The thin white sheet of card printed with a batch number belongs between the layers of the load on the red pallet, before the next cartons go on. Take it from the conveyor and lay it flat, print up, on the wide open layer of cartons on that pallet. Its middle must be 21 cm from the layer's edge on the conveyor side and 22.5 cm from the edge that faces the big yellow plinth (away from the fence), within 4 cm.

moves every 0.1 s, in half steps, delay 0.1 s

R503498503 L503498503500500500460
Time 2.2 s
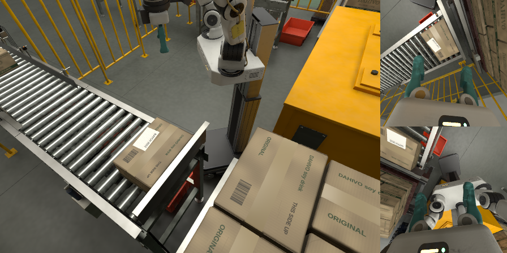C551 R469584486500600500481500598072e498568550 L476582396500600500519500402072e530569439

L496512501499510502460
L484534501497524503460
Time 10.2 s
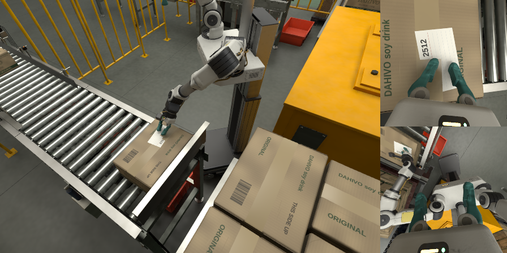C551 R469583486500600500481500598072e498568550 L454706411455580460434500575020e524606407

hold
L504506507
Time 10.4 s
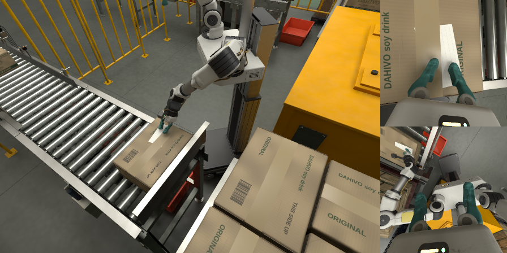C551 R469583486500600500481500598072e498568550 L455706412455580460434500575020e524606407

hold
L503498503
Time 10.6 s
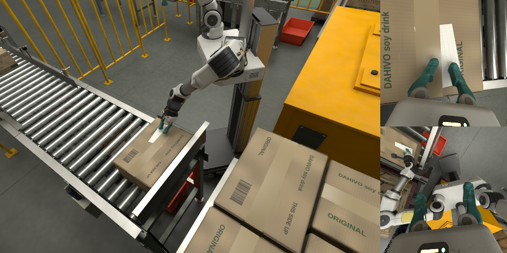C551 R469583486500600500481500598072e498568550 L455706412455580461434500575020e524606407

L499484496
L485478471
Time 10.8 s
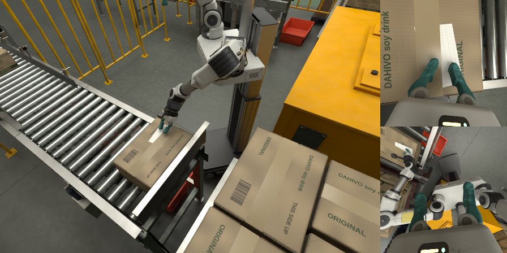C551 R469584486500600500481500598072e498568550 L455706412455581461434500575020e524606407

L465482437
L453494409
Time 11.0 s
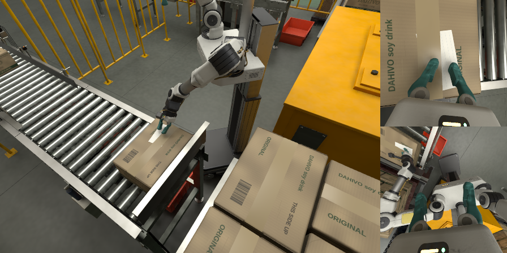C551 R469583486500600500481500598072e498568550 L453703408456581461434500575020e524604408

L449502400
L461508422
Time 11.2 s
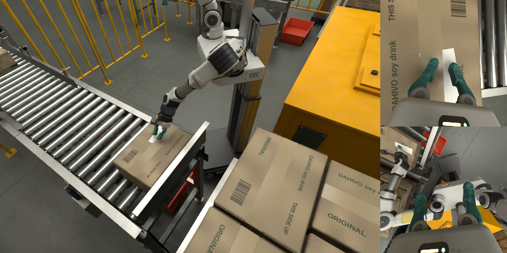C551 R469583486500600500481500598072e498568550 L448704398456581461434500575020e523603408

L482514468
L505514509
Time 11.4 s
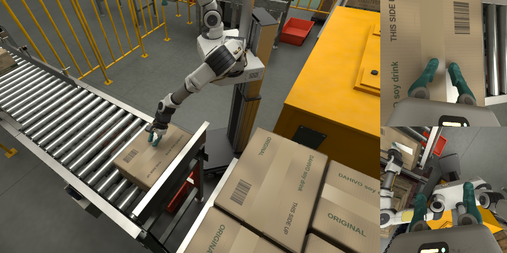C551 R469583485500600500481500598072e498568550 L444705392456581462434500575020e521605408

L520510534
L529506552
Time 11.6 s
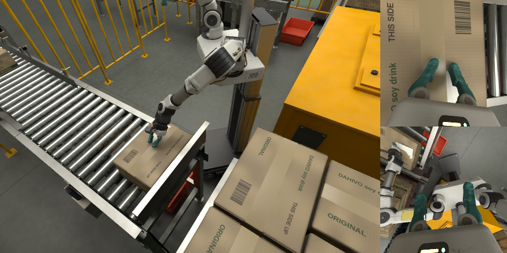C551 R469583486500600500481500598072e498568550 L444706392455581461434500575020e521607408

L538506568
L543506579
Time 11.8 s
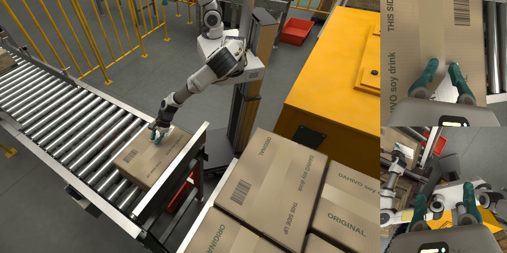C551 R469583486500600500481500598072e498568550 L447706397455580461434500575020e522607407

L547506582
L545506583
